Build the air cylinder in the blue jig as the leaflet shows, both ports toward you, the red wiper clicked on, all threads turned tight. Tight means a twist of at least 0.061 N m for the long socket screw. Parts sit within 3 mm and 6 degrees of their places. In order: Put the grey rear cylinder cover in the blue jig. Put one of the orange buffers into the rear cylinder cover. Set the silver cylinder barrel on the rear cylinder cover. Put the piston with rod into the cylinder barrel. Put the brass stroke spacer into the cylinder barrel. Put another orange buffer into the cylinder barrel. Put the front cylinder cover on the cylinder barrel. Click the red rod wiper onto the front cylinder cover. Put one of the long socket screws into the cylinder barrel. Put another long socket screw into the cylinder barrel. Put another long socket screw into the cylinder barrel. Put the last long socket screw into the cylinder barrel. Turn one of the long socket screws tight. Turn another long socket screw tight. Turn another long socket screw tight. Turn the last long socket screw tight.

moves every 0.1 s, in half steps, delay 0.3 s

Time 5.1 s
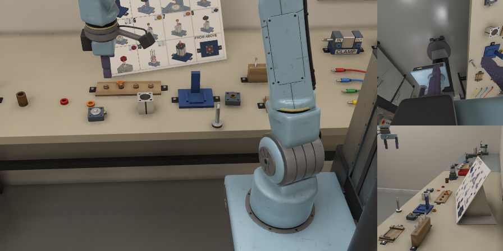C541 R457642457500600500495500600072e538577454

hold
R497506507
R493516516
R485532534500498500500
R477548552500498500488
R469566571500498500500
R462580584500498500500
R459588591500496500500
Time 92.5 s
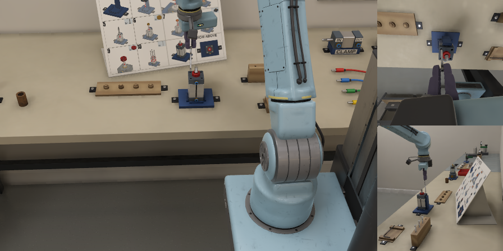C541 R501679546501600500595499530007e546591488

R500508500
R500510500
R500510500
R500510500
R500512500
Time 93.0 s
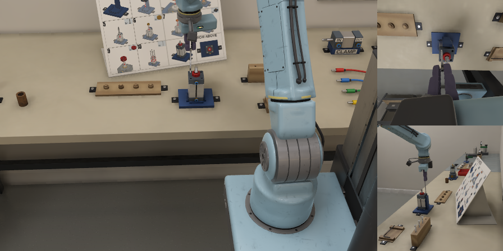C541 R501681546501600500596499530007e545592489

R500512500
R500512500
R500512500
R500510500
R500510500
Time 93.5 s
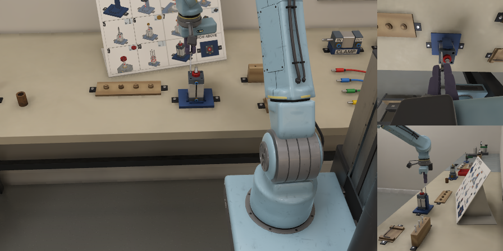C541 R501684546501600500596499530007e545593490

R500512500
R500512500
R500510500
R500510500
R500512500
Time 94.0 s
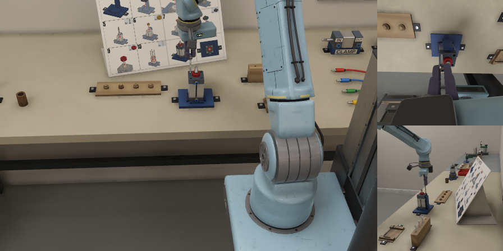C541 R501687546501600500596499530007e545594491

R500512500
R500512500
R500512500
R500512500
R500510500
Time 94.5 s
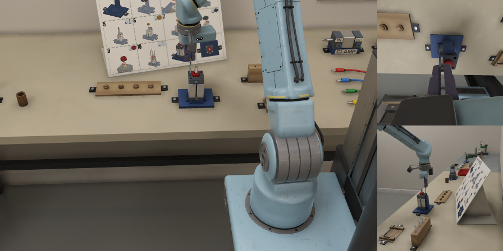C541 R501691546501600500596499530007e544595493

R500510500
R500510500
R500512500
R500512500
R500510500
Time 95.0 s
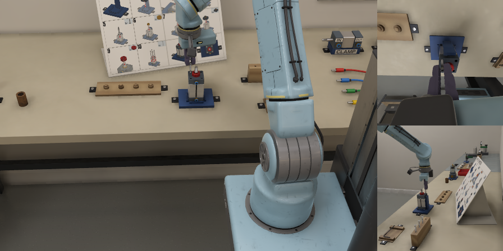C541 R501693546501600500596499530007e544596494

R500510500
R500512500
R500512500
R500512500
R500510500
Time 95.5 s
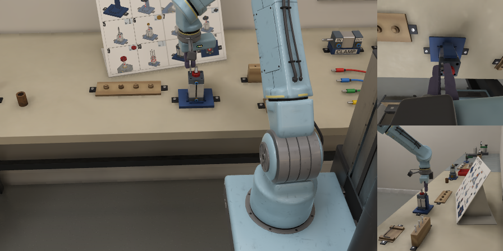C541 R501696546501600500596499530007e543597495

R500508500
R500506500
R500506500
R500504500
R500506500
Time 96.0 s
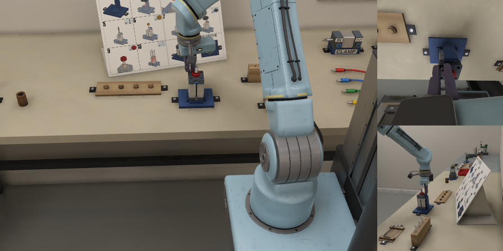C541 R501699546501600500595499530007e542598496

hold
R500500500
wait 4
R500500500500500500510
R500500500500500500509
hold
hold
hold
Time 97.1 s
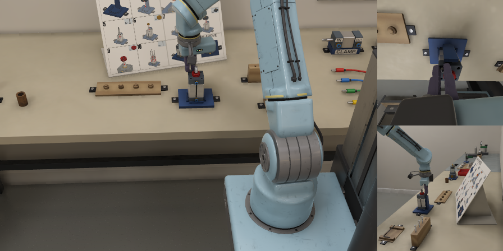C541 R501699546501600500595499530009e542598496

R498500500
R496498499
R496488499
R500478500
R511470504500498500500
R528466508500494500500
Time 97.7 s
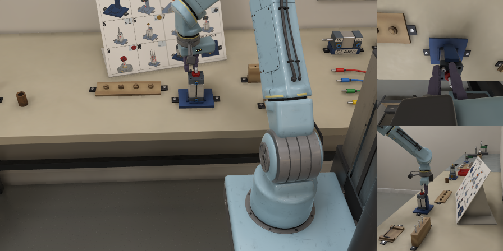C541 R500699546501600500596499530016e542598496

R555468518500486500500
R584470528500480500506
R604478536500474500500
R615484538500472500500e570498501
R616490540500472500500e571504507
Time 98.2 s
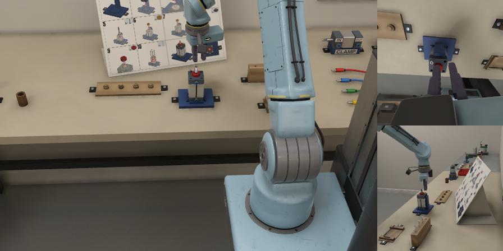C541 R509691549501600500593499537016e547595493

R620496541500472500500e567510507
R620504541500472500500
R616510540500472500500
R598516533500476500500
R579524525500480500500
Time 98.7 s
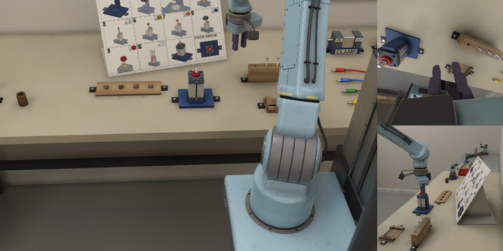C541 R544688560500600500579500562022e568596494

R553530519500486498500
R531536511500492498500
R512534506
R504528501
R500516500
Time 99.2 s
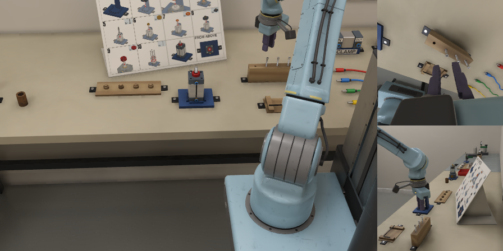C541 R562694566500600499568500573022e577600497

hold
hold
R500502500e510502500
R500510500e511506504
R504518501500500502500e508508506
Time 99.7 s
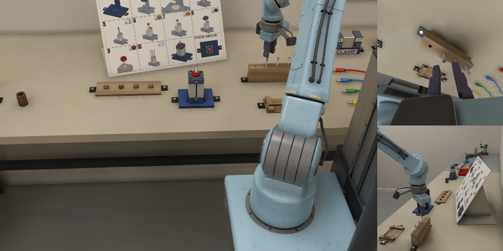C541 R563699567501600500568500574022e578603500

R500520502
R502518500500500500490
R502512502
R505504505
hold
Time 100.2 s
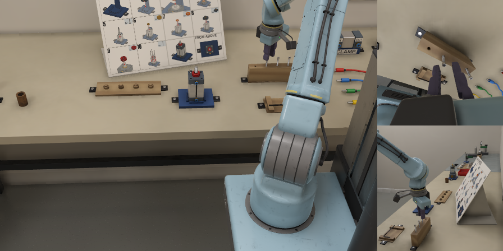C541 R564703567500600500568500574022e580605501

hold
R500500500500500500488
hold
hold
hold
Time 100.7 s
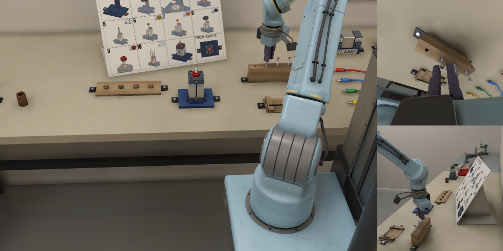C541 R564703568500600500568500574007e580606502

hold
hold
R500486500
R500468500
R500442500
R500424500
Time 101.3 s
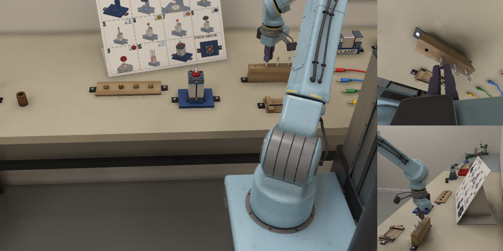C541 R564703568500600500568500574007e580605502

R496418499
R488426494500502500500
R467436481500508500500
R439446465500516500500e471466461
R412456448500524500500e460462458
